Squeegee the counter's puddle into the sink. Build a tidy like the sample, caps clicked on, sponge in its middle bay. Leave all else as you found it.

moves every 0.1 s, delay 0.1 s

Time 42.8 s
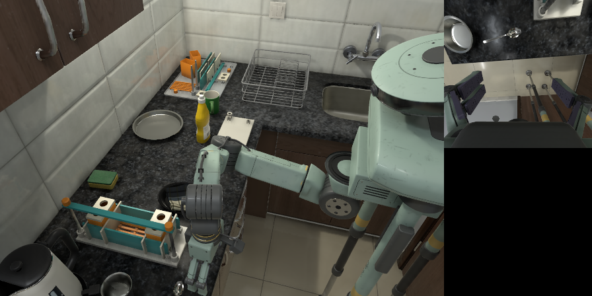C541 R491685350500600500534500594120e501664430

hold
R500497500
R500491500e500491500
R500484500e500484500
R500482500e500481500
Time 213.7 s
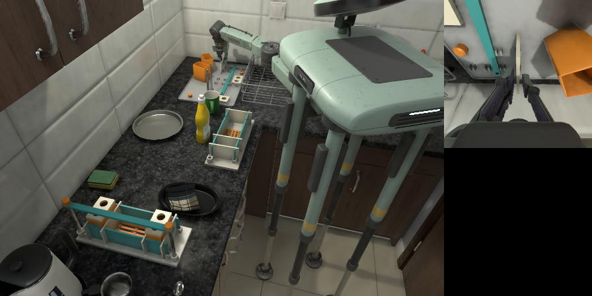C541 R501710689511588545403500524016e556660595

R500504500
hold
hold
R501499500500500500484
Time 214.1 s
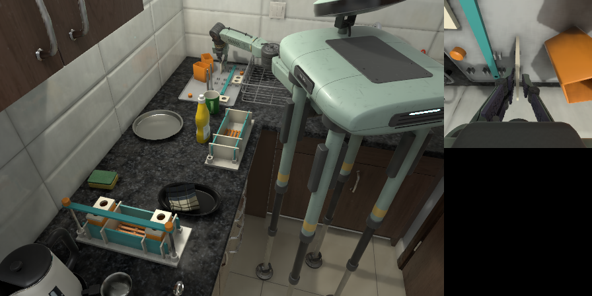C541 R501712689511588546403500524016e556662595

hold
R501500500
hold
hold
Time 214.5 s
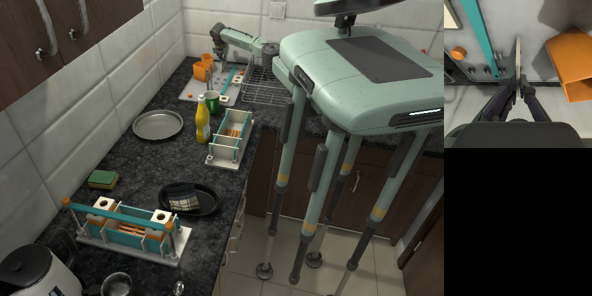C541 R501712689511588546403500524004e557661595

hold
R500499500
R500496500e499495499
R500485500e499489497
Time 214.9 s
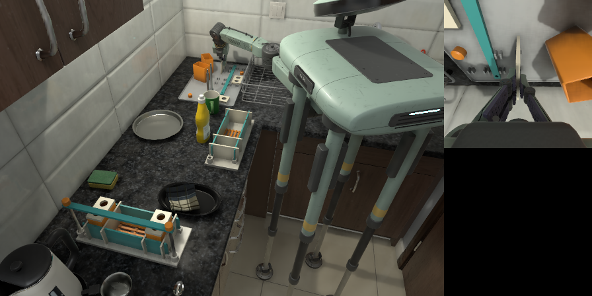C541 R501711689511588545403500524004e557661595

R500472498
R501459490500503500500
R502453480500507500500
R503457464500511500500
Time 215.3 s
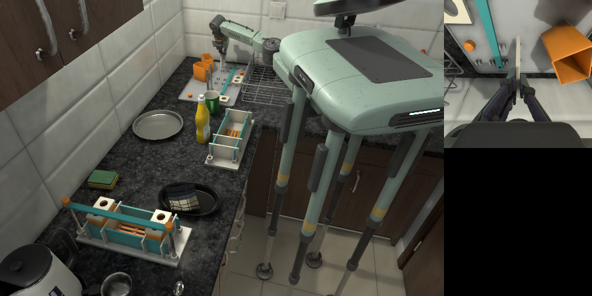C541 R502699686512588546404499526003e557655594

R504466450500515500500e524469501
R505479442499518499500
R506486437499520499500
R506491436499520500500e513484499
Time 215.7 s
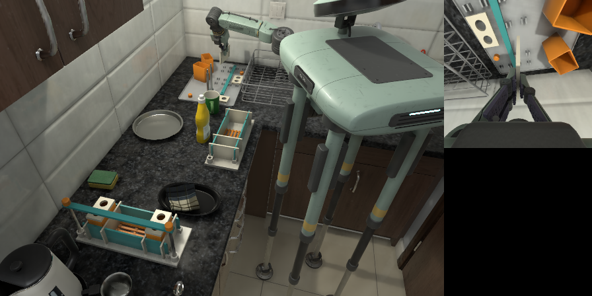C541 R503686666521588543411499546003e567644595

R505491434499521500500e510483496
R505490435498521500500e505486496
R505490435499521500500e503489496
R505491436501520501500e505490496
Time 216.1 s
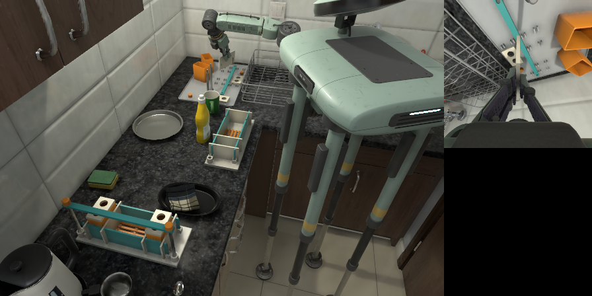C541 R505682640532588535428499569003e572637593

R504491434504520504500e508489496
R504490436509520512500e518485496
R504490436514521518500e525482495
R504491437513520521500e525484495
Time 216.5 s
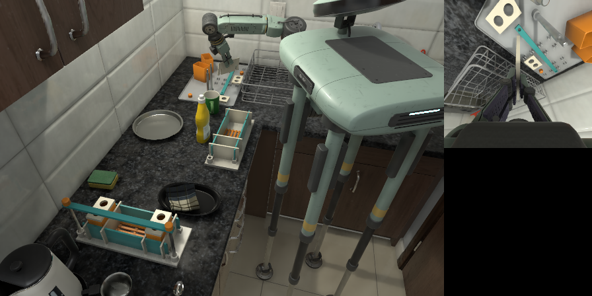C541 R507678614531588535450484585003e577632592

R503491435510520521500e519485494
R503491435501519517500e510488494
R504491434494518512500e502491495
R504491435490518509500e498493496
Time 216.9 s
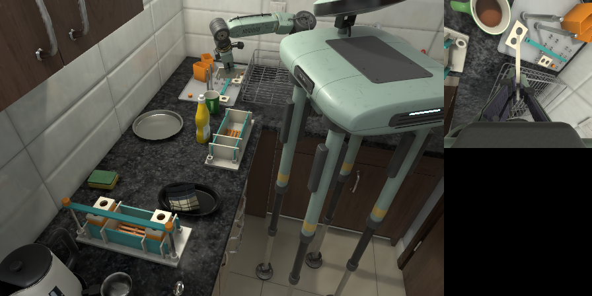C541 R509675588518591538480465592003e584625589

R504491434488518507500e495493495
R504492433484518502500e483505501
R505495433481518494500e472512504
R505506436479518484500e461512502
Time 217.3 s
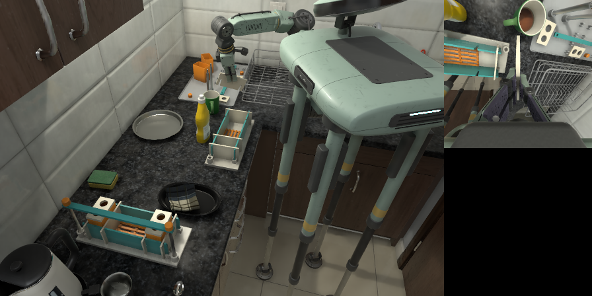C541 R511671561518597518506481598003e582623588

R505518440480518477500e458511498
R503532455486514481500
R502540473492509488500
R501538487
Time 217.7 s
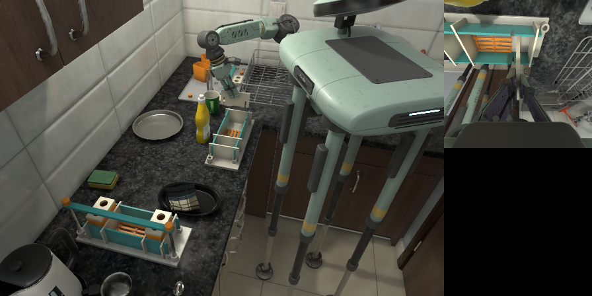C541 R512680540543590491524498597003e567628588

R500528495
R500515498
R500505500
hold
